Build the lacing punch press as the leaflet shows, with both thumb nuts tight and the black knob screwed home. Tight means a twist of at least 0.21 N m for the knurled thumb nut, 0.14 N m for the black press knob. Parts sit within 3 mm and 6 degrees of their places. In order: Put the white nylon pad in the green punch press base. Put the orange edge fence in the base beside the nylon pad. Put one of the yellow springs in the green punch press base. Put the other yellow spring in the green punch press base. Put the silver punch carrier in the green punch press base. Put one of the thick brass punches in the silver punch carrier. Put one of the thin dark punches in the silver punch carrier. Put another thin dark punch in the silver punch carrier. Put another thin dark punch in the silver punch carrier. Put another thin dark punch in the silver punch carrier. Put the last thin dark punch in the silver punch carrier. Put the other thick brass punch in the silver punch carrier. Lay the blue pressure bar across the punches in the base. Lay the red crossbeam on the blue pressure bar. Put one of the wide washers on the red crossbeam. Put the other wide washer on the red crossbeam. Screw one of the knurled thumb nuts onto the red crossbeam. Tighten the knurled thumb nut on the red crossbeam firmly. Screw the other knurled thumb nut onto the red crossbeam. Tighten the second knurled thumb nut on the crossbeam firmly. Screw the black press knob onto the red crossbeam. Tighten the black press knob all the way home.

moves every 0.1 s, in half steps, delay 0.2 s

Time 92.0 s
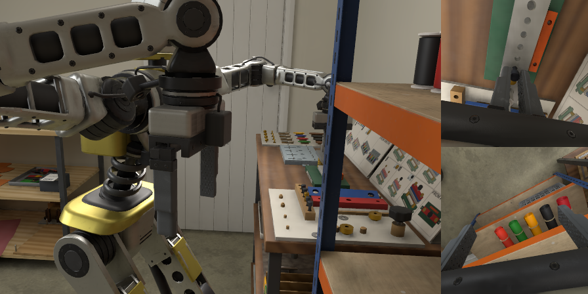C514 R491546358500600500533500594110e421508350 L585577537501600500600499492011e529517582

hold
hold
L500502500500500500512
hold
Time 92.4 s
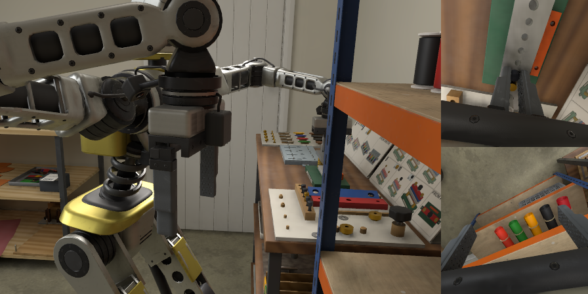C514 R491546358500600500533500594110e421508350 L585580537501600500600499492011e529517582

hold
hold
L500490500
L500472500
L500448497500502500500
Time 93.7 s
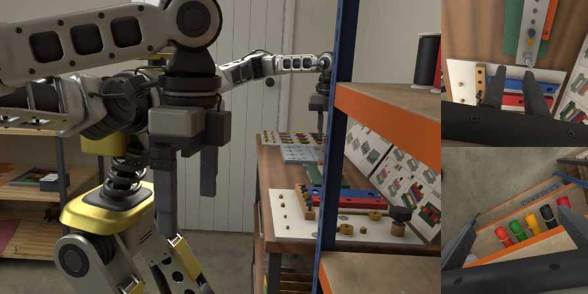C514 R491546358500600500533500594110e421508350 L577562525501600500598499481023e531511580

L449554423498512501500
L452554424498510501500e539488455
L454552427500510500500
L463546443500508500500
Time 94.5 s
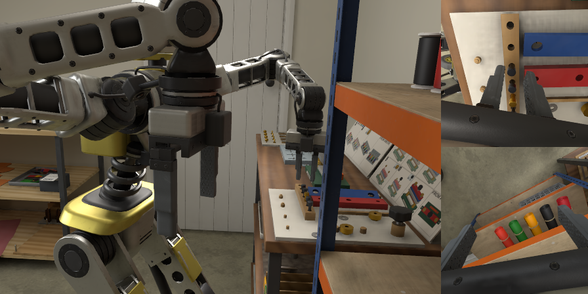C514 R491547358500600500533500594110e421508350 L558584496500600501594500467026e545510564

hold
hold
hold
L500500500500500500474
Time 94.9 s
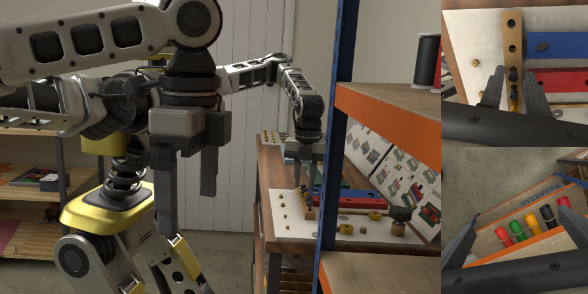C514 R491546358500600500533500594110e421508350 L558588496500600500594500467026e546511563

hold
hold
hold
L500490500
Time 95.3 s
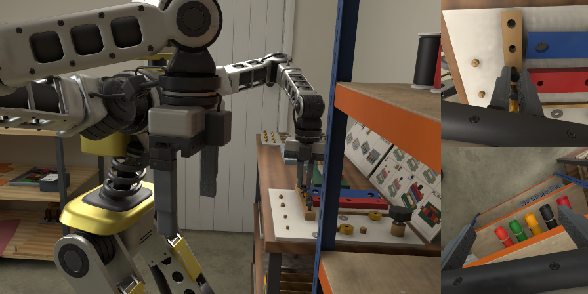C514 R491546358500600500533500594110e421508350 L558588496500600500594500467011e546511563

L500474500
L501456502
L502444503500498500500
L511436516500494500500
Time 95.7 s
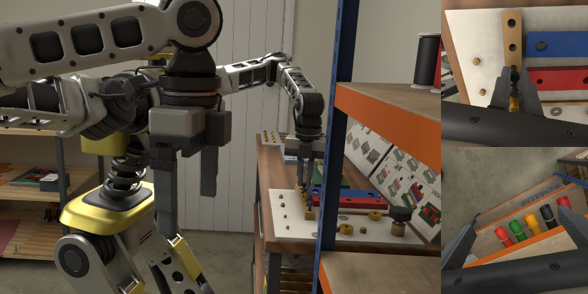C514 R491546358500600500533500594110e421508350 L557586496500600500594500467011e545511564

L526432540500490500500
L540444565500488500500e461496545
L549466580500488500500e457508550
L553480590500486500500e457518547
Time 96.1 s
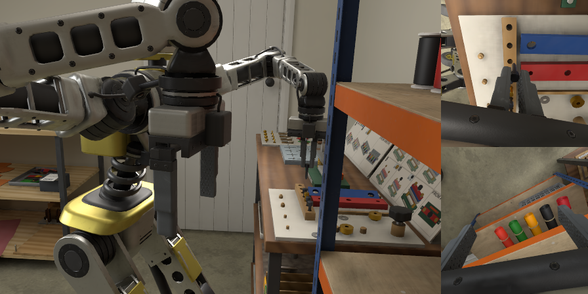C514 R491547358500600500533500594110e421508350 L560572500500600500596500471011e541508569

L555486593503486500500
L557486592502488499500
L557488592502488499500
L556492590502488499500
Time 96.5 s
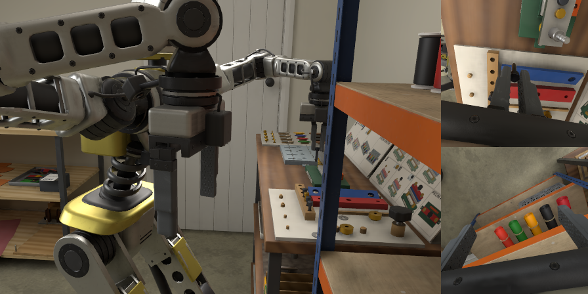C514 R491546358500600500533500594110e421508350 L571566518500600499598500480011e532511579

L551500584502488499500
L539512563502490499500
L521528534502492499500
L507528510
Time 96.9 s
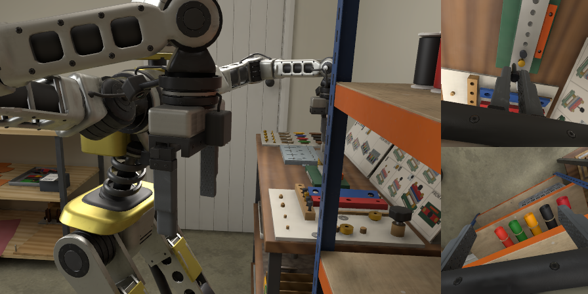C514 R491546358500600500533500594110e421508350 L583565537500600499599500489011e527515583

L501516502
L500504500500500500500
hold
hold
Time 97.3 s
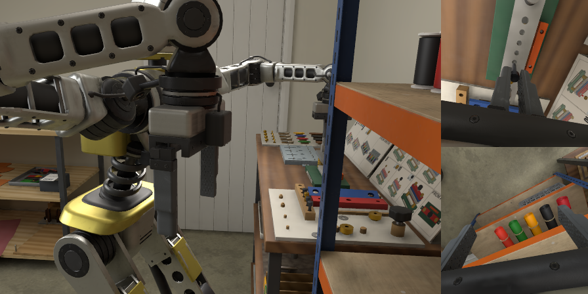C514 R491546358500600500533500594110e421508350 L586569542500600500600500493011e527516584

L500506497
L500514497499500498500
L499520498
L498522501
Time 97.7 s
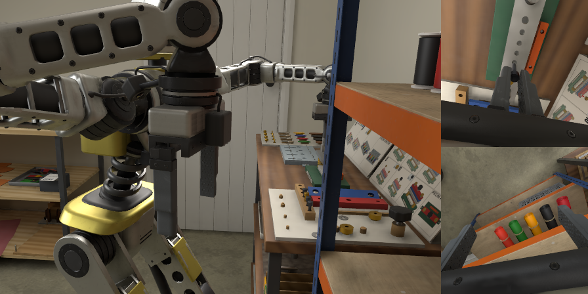C514 R491546358500600500533500594110e421508350 L586570541500600500600500493011e527516584

L500528500
L500534500
L500532500
L500522500
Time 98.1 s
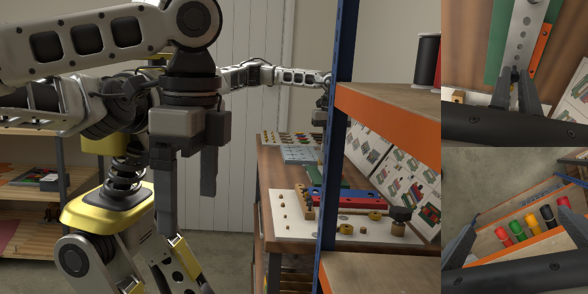C514 R491546358500600500533500594110e421508350 L586576541501600499600499493011e527518584

hold
L500502500
hold
hold
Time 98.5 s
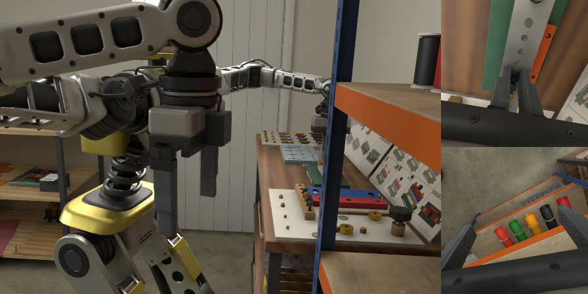C514 R491546358500600500533500594110e421508350 L586580541501600499600499493011e527519584

L500500500502500499512
hold
hold
hold
L500492500
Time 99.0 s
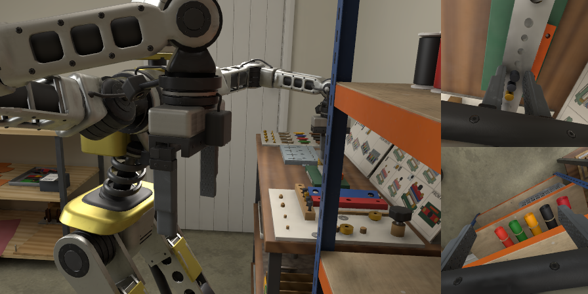C514 R491546358500600500533500594110e421508350 L586580541501600500600499493023e527519584

L499476498498502501500
L497452492498504501500e499484498
L492430486500506500500
L480430465502508499500
L468450440500510500500
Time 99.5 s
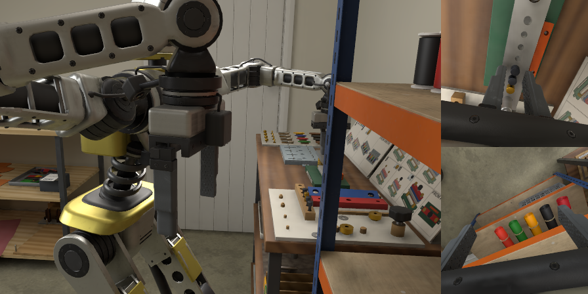C514 R491546358500600500533500594110e421508350 L586576541501600499600499492023e527517584

L458476422501512502500
L455500414501512502500
L452518411498510501500e528480473
L452524411498510501500e531478468
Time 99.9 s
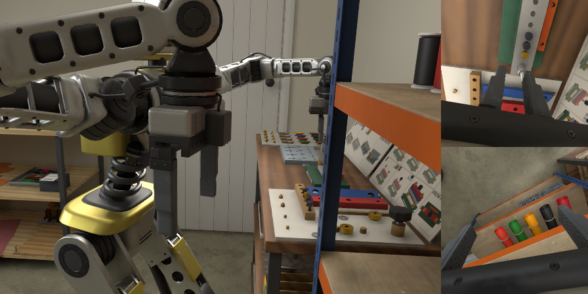C514 R491546358500600500533500594110e421509350 L579564529501600500599499484023e529513582

L454524413500510500503e537478459
L454524413501510502500e541480454
L454524413498508501500e543480446
L452528414498510501500
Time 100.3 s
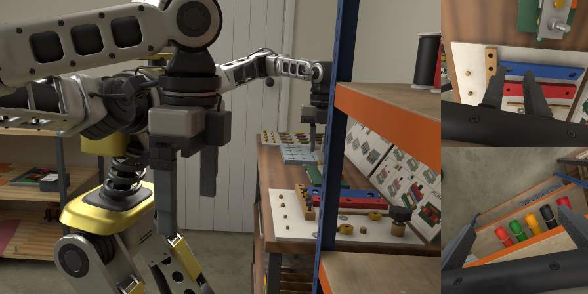C514 R491546358500600500533500594110e421508350 L569568510501600500597499476026e536509574

L458538427498510501500
L470554443498508501500
L483560465498506501500
L492550486500504500500
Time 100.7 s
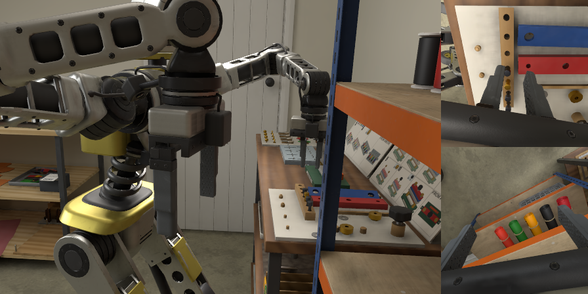C514 R491547358500600500533500594110e421508350 L559574493501600501595500470026e545505562

L498538497
L500530500
L502520499
hold
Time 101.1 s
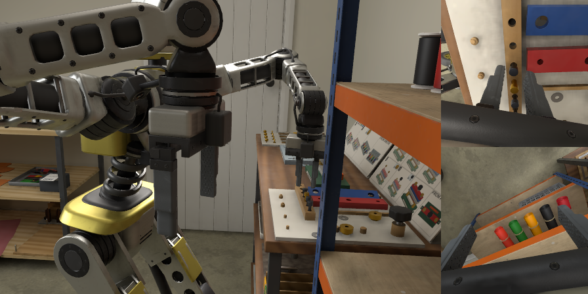C514 R491546358500600500533500594110e421508350 L557585488500600501594500467026e550509556

L500502500
hold
hold
L501500502500500500474
hold
